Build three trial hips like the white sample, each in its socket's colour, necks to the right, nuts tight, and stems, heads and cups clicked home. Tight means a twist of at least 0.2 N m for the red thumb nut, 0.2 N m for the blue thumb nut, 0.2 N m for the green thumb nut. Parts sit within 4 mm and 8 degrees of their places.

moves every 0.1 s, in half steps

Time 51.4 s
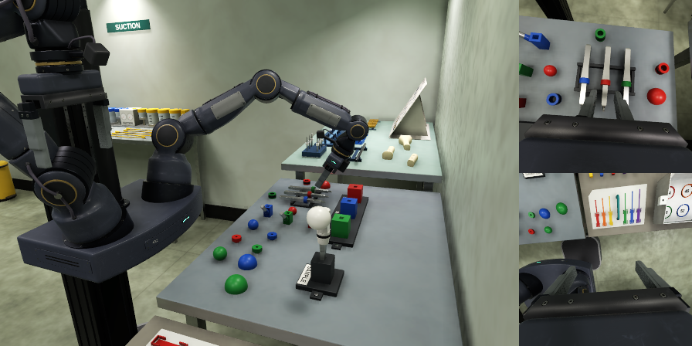C518 R424543390500600500461500408110e350497412 L545615541453586519538500592032e503531541

hold
hold
L498496500
R496498502
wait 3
L496506500
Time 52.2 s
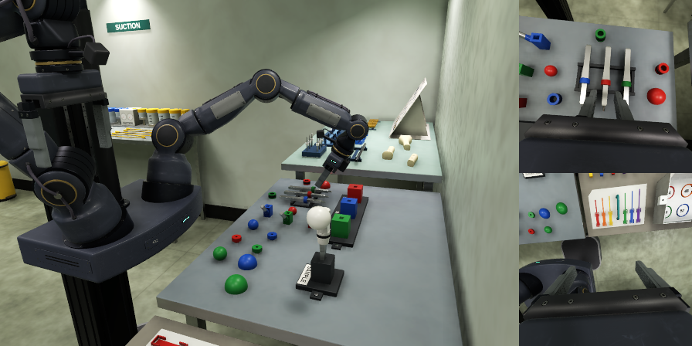C518 R424542390500600500461500408110e350497412 L545615541453586519538500592032e503531541

L496516500
L498530502
L498540502502500500500
L498540502
L498534500500500500468
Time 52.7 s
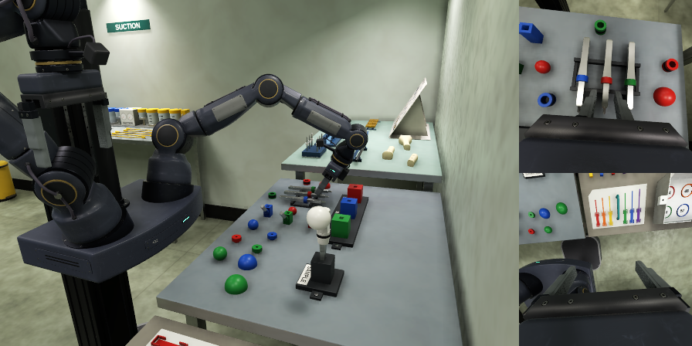C518 R424542390500600500461500408110e350497412 L545623541452586520538499592032e505535540

L498522502
L498512500
L498504500
hold
hold
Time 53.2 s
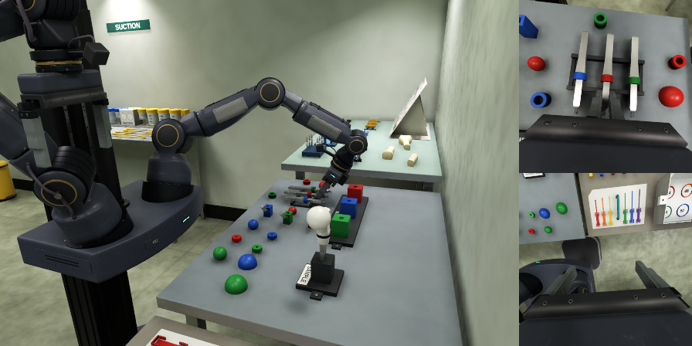C518 R424542390500600500461500408110e350497412 L545626541452586520538500592011e506537540

L498488500
L500474500498500498500
L510450497493500485500
L521434492488500471500
L531426486482500454500
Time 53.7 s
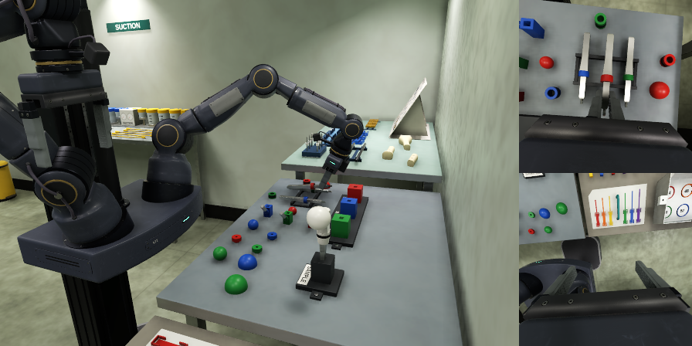C518 R424542391500600500461500408110e350497412 L548615540466593514538500592011e501527543

R498500500 L539432483476500444500
L547434484473500438500
L550436482473500436500
L545438484473500438500
L548436482473500436500
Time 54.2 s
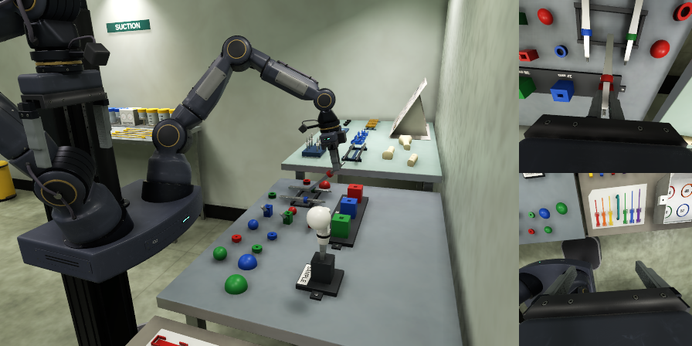C518 R424542390500600500461500408110e350497412 L561599535523597490538500592011e481506554

L546438482473500436500
L546436482473500436500
L543438485473500438500
L539444487476500444500
L531456490480500452500
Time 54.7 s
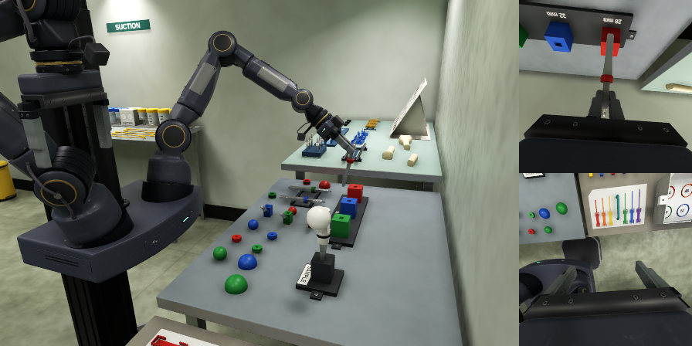C518 R424542390500600500461500408110e350497412 L572583530570565471538500592011e469501566

L523470494485500465500
L514486499490500477500
L506498498495500488500
hold
hold
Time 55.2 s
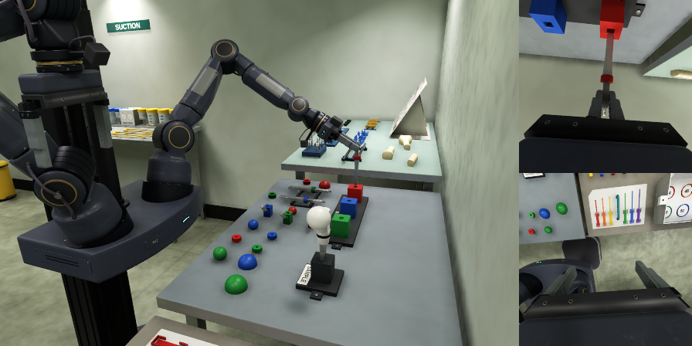C518 R424542390500600500461500408110e350497412 L575581530579552467538500592011e469508576

hold
L498500500
L496502498
L496506498498502500500
L496508498
L498510500
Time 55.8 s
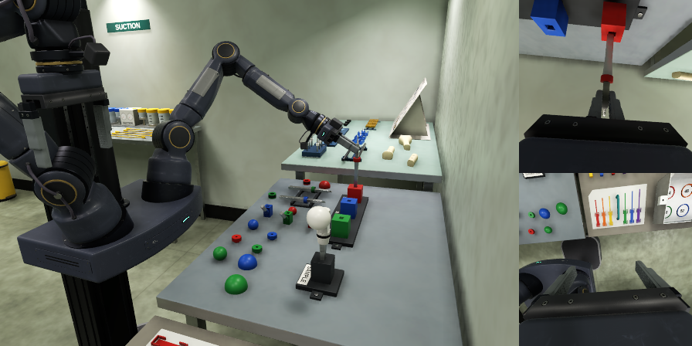C518 R424542390500600500461500408110e350497412 L575583529579552466539501592011e470509577

L498508500
L496510500
L496510500
L498510498
L498510498
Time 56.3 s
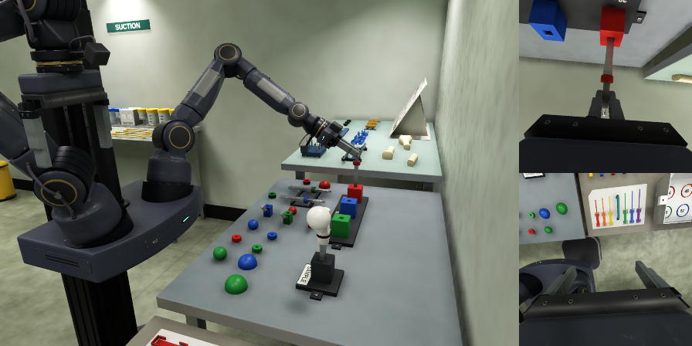C518 R424542391500600500461500408110e350497412 L575586530579552467539500592011e471511578

L498510498
L496508500
L496508500
L498510498
L498510498
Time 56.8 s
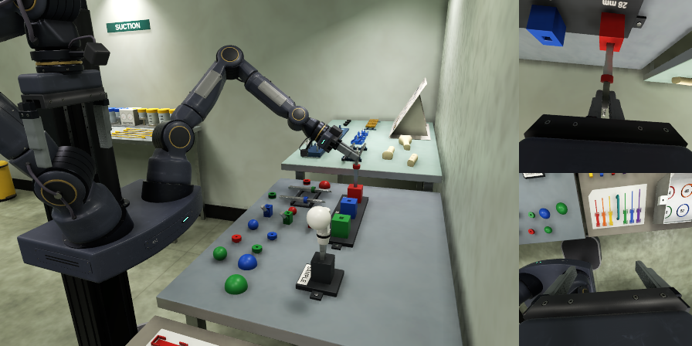C518 R424542390500600500461500408110e350497412 L575589530579552467539500592011e473512579

L498508498
L496508500
L496510498
L496510498
L498510498
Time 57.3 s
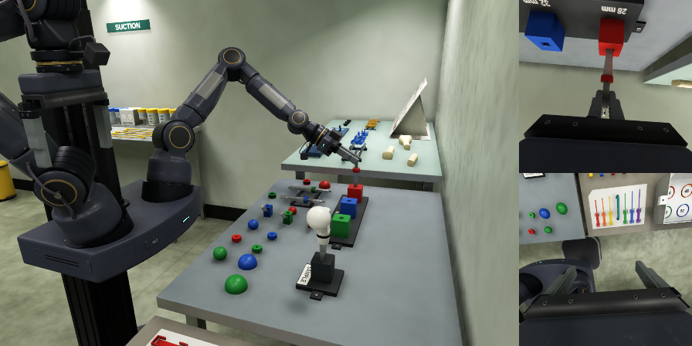C518 R424542390500600500461500408110e350497412 L575592530579552467539500592011e474514579

L498508498
L498508498
L498508498
L496510498
L496510498
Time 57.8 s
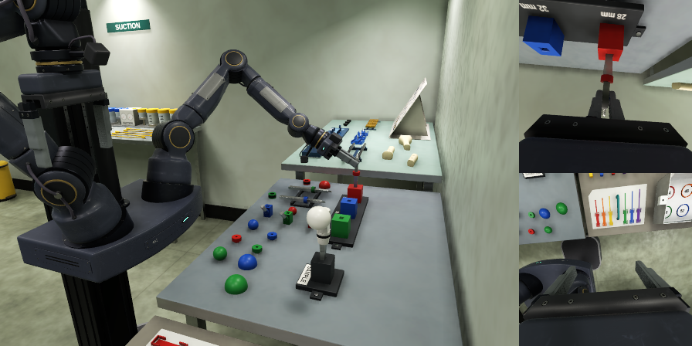C518 R424542391500600500461500408110e350497412 L575595530579552467539500592011e476516580

L496510498
L498512498
L498518498
L498522498
L498526498
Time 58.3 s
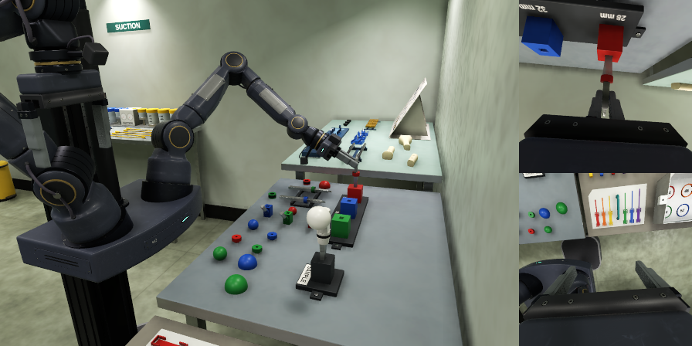C518 R424542391500600500461500408110e350497412 L575595530580550467538500592011e476518581

L498530496
L498534496
L500500498500500502500
L500502496502500504500
hold
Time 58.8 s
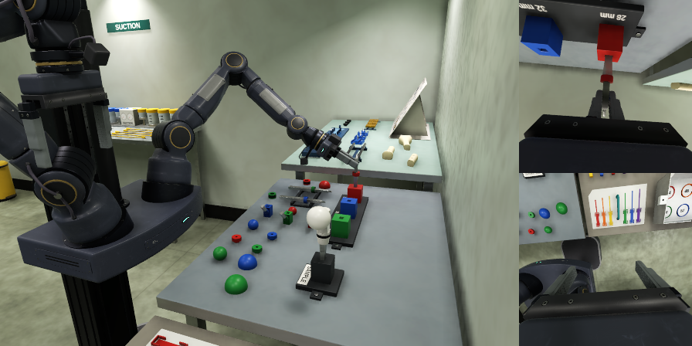C518 R424542391500600500461500408110e350497412 L575595530580550467538500593011e476518581

hold
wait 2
L498502494502502504519
L496500494
hold
hold
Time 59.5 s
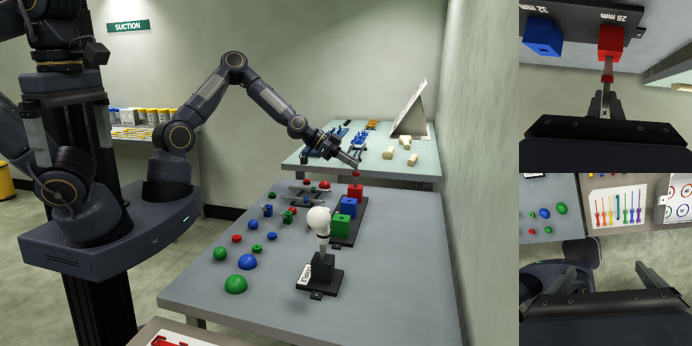C518 R424542391500600500461500408110e350497412 L575596530580550467538500592014e476517581

hold
hold
hold
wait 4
L498498502
hold
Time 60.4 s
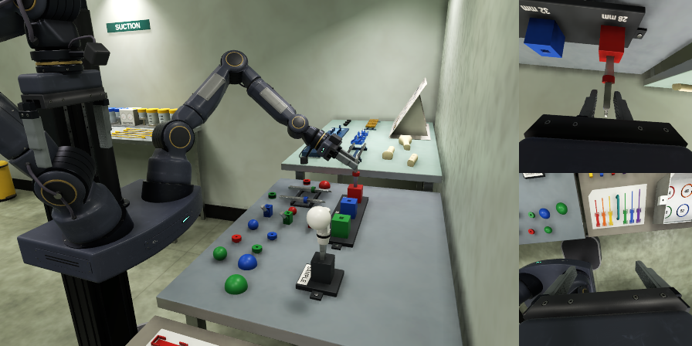C518 R424542390500600500461500408110e350497412 L575596529579552467539500592030e476517580

L498500502
hold
L498498502
hold
L492498503
L481500507
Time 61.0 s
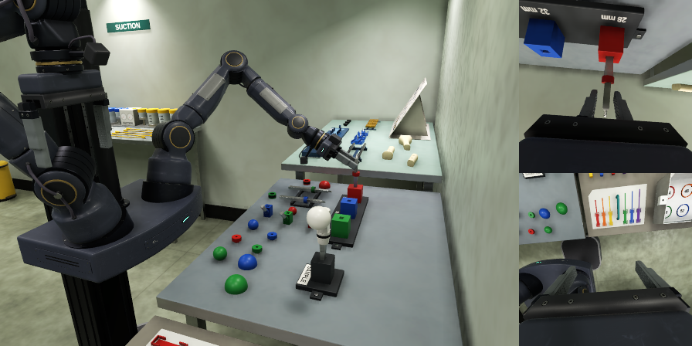C518 R424542390500600500461500408110e350497412 L574596530579552467539500592030e475517581

L469506508503500510500
L457514507510500525500
L456520502515500535500
L456522498519500542500
R498500500 L458520499520500548500e506450404
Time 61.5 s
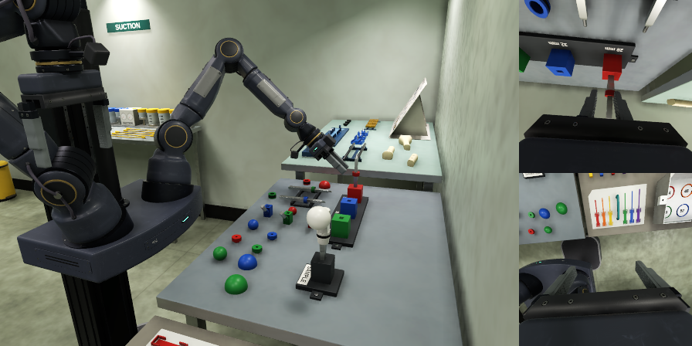C518 R424542390500600500461500408110e350497412 L565601531564572472539501592030e473505567

L454520498522500554500e511470415
L450526502527500560503
L446528498529500565500
L444526497529500567500
L446526500529500565500
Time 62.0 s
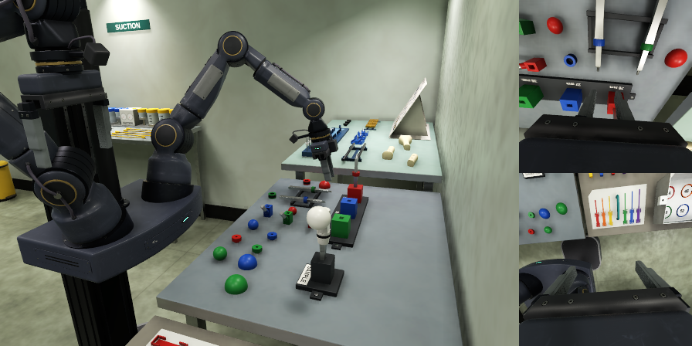C518 R424543390500600500461500408110e350497412 L551607530516598493539501592033e480503548

L446524498527500562500
L452524498524500556500
L460522499518500546500
L472520498514500531500
L484518499507500517500
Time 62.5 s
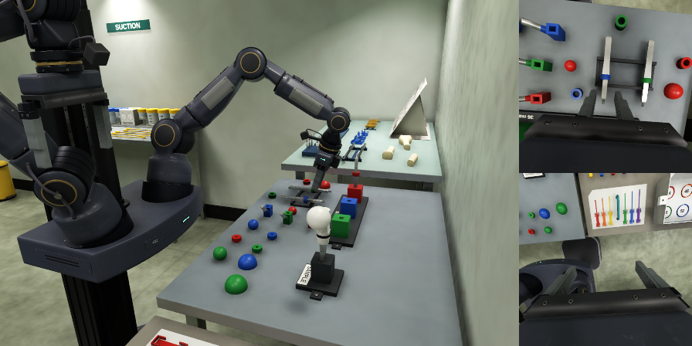C518 R424543390500600500461500408110e350497412 L541613529471595512538500592033e493515537

L492512501
L498504502500500502500
hold
L498500500
hold
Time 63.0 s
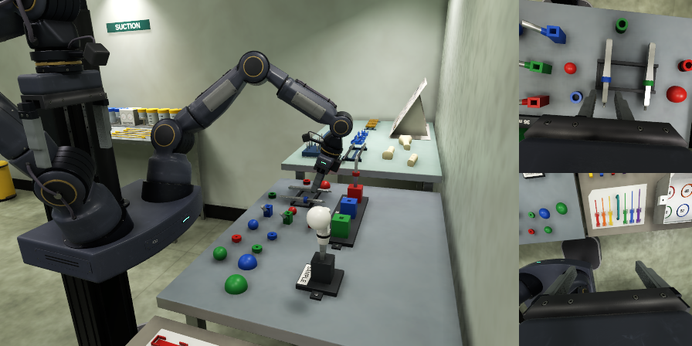C518 R424543390500600500461500408110e350497412 L540615529468594513538500592033e495517536

L498504500
L500512500
L500526500500500498500
L500540500
L500540502
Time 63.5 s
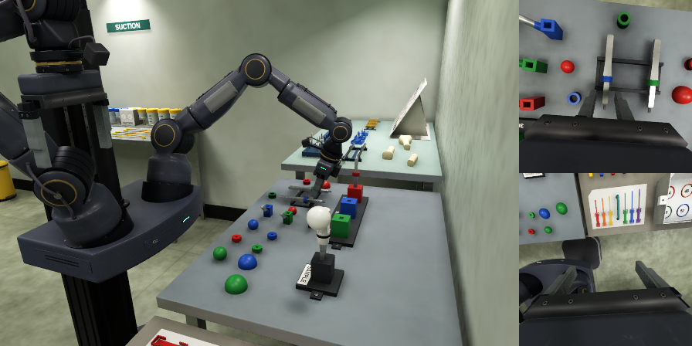C518 R424543390500600500461500408110e350497412 L540620529469594513538500592033e497519536

L500534502500500500467
L498524502
L498514500
L498506500
hold
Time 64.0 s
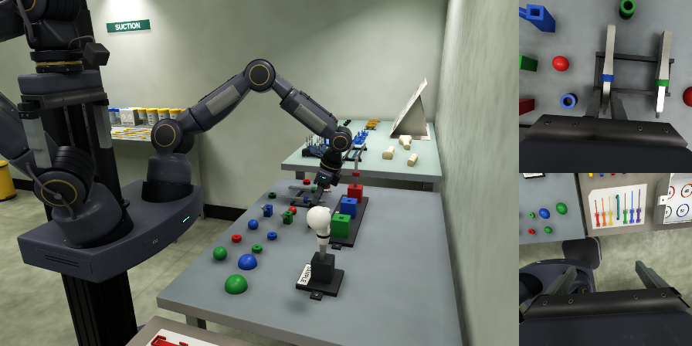C518 R424543390500600500461500408110e350497412 L540626529468594513538500592012e499523535

hold
L498488502
L500472500498500498500
L507448491493500485500
L516430479488500471500
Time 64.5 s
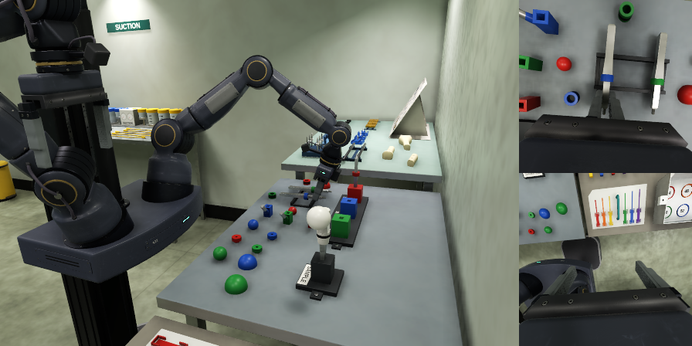C518 R424543390500600500461500408110e350497412 L541621529473596511538500592011e496518536

L525424468482500454500
L533424459475500442500
L536426457473500438500
L536428455473500436500
L536430455473500436500
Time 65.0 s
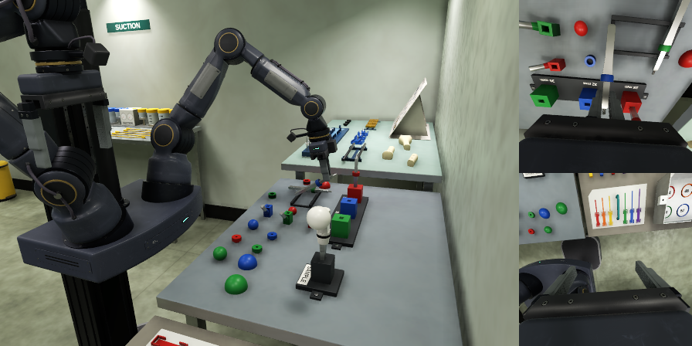C518 R424543390500600500461500408110e350497412 L550602518524596490538500592011e476499545

L538432455473500436500
L538430455473500436500
L534432457473500436500
L529436458473500438500
L527442462475502442500
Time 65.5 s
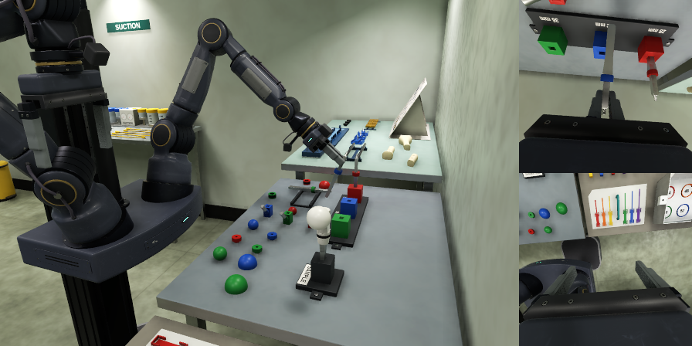C518 R424543390500600500461500408110e350497412 L559584506572562470538500592011e466493545

L523460470480500452500
L516478479485500463500
L509496489492500477500
L502508496495500490500
L498508500
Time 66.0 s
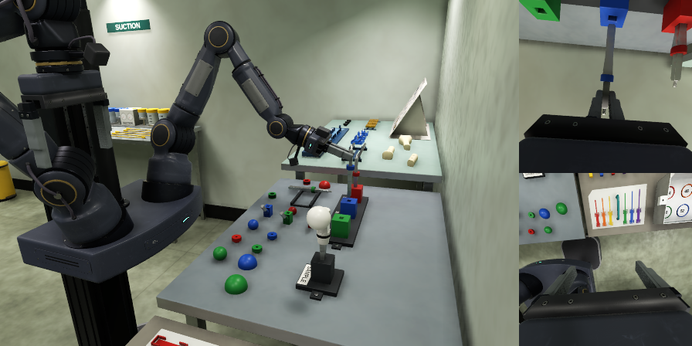C518 R424543390500600500461500408110e350497412 L563580501586535464539500592011e471495540

hold
L498498500500500498500
hold
hold
hold
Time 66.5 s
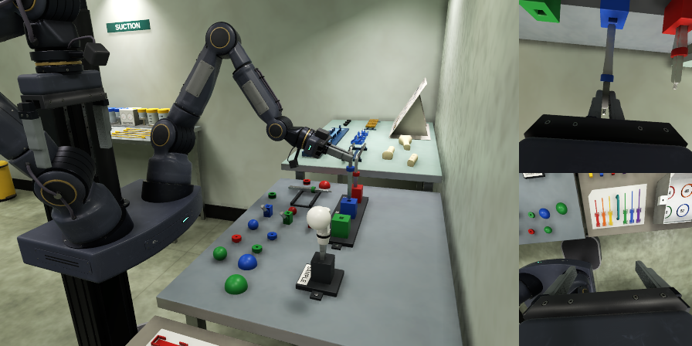C518 R424543390500600500461500408110e350497412 L563581501587534464539500592011e472496539

L500502502
L500506502
L500508502
L498508502
L498508502
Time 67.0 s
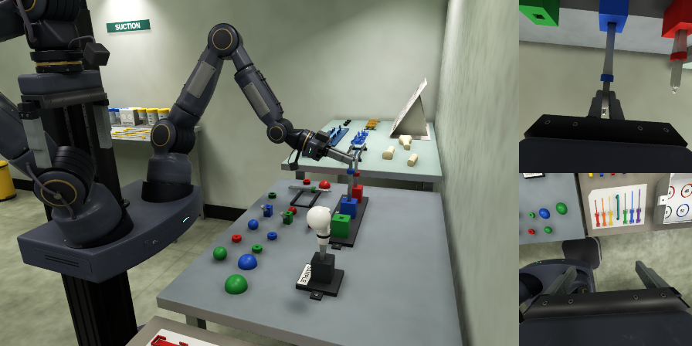C518 R424543390500600500461500408110e350497412 L563583501587534464539500592011e474497539

L498510502
L498510500
L498510500
L498510502
L498508502
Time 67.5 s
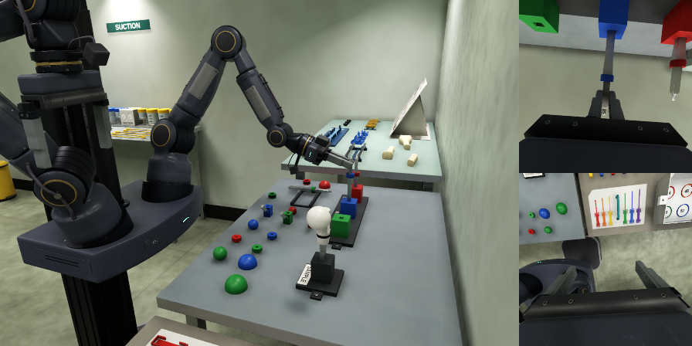C518 R424543390500600500461500408110e350497412 L563586501587534464539500592011e476498538

L498508502
L498510500
L498510500
L500510502
L498508502
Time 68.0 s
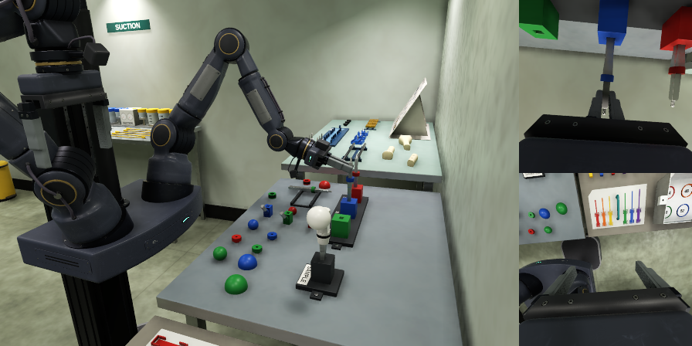C518 R424543390500600500461500408110e350497412 L563589501587534464539500592011e478500537

L498508500
L498510500
L498510500
L498510502
L498510502
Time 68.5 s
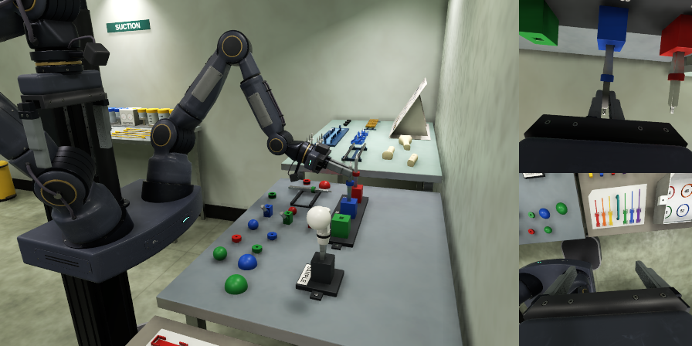C518 R424543390500600500461500408110e350497412 L563592501587534464539500592011e481502536

L500510502498500500500
L500508500
L498508500
L498508500
L498510500
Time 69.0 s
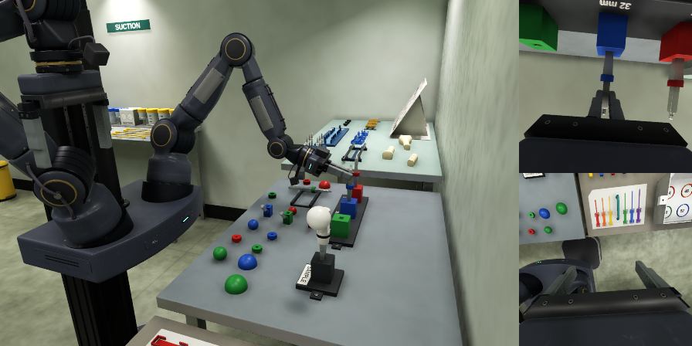C518 R424542390500600500461500408110e350497412 L563595501587534464538500592011e483504535

L498512500
L498516500
L498522500
L498526500
L500532500
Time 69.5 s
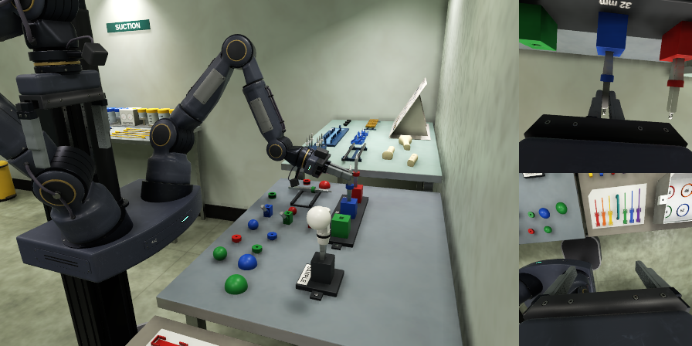C518 R424543390500600500461500408110e350497412 L563595501588531464538500592011e484505535

L500536500
L502500500500500502500
hold
hold
hold
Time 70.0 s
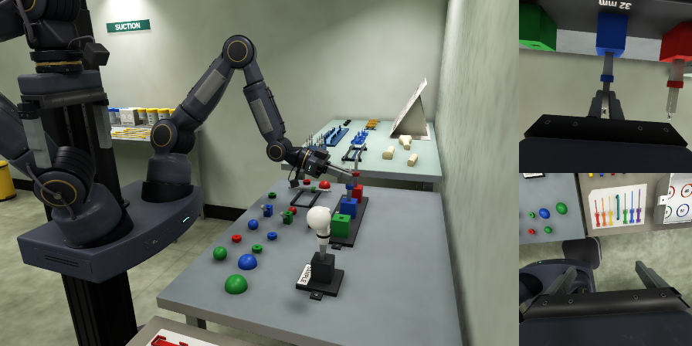C518 R424542390500600500461500408110e350497412 L563595501588530464538500592011e484505535

hold
hold
L500498500502500502519
hold
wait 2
L498498502500500500500
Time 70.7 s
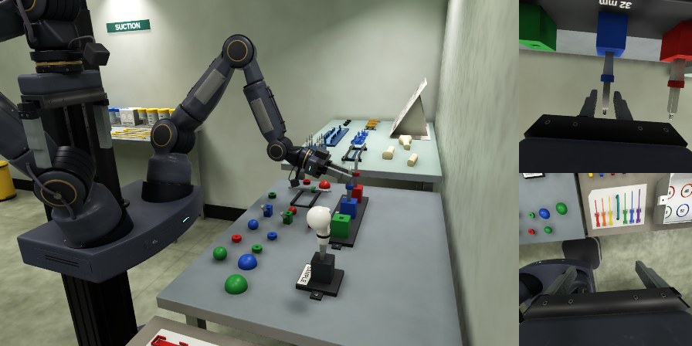C518 R424543390500600500461500408110e350497412 L564595501588531464538500592030e484505535

hold
hold
hold
L488496505
L477492512500500502500
L470496530505500514500
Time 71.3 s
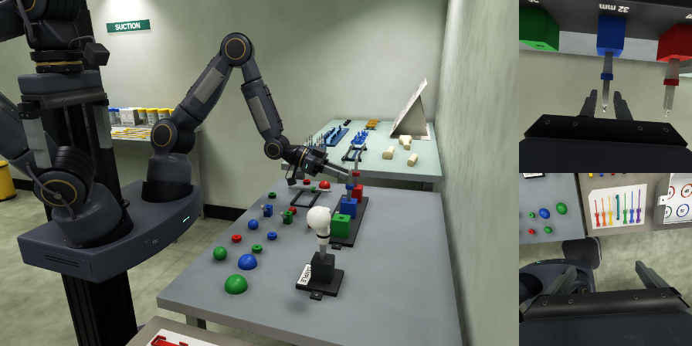C518 R424543390500600500461500408110e350497412 L560594503587533464538500592030e483503536

L466506547514500531500
L471518562518500546500
L477526566522502554503
L485524561522502552500
L490520553519498542500
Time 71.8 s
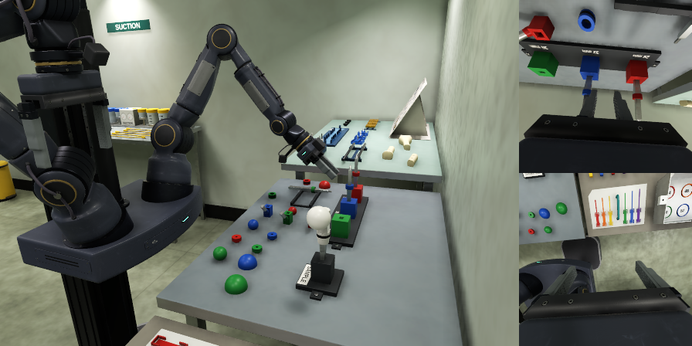C518 R424543390500600500461500408110e350497412 L555599518565571472539500592031e471497550

L494518550517498537500
L492520552519500544500e511530565
L491524563524500554500e527534538
L487528563525502562500
L486530573527500564500
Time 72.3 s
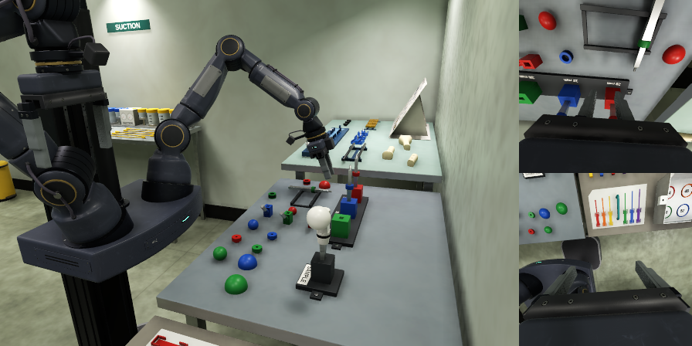C518 R424542390500600500461500408110e350497412 L553606534525596490539500592033e476505564

L484528573527500564500
L484526571527500564500
L487524565523500558500
L488522553520500548500
L489520541517500536500
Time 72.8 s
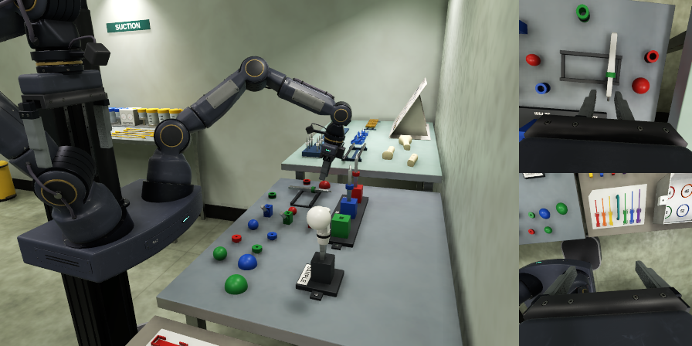C518 R424542390500600500461500408110e350497412 L550612550478597508538501592033e494522559

L494518524510500521500
L497514510505500508500
L496506504502500502500
hold
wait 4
L500498500
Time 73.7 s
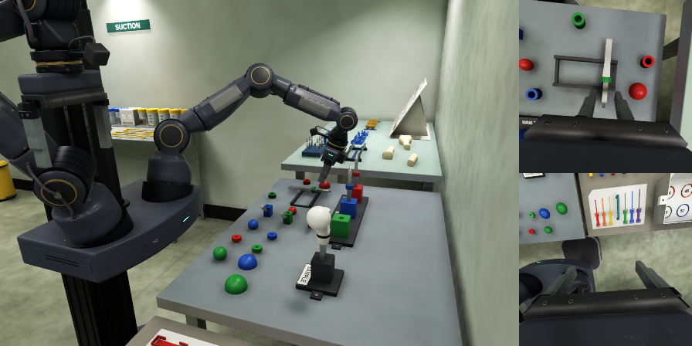C518 R424542390500600500461500408110e350497412 L550615553468594513538500592033e498527557

hold
hold
hold
L498506500
L498516500
L498528500
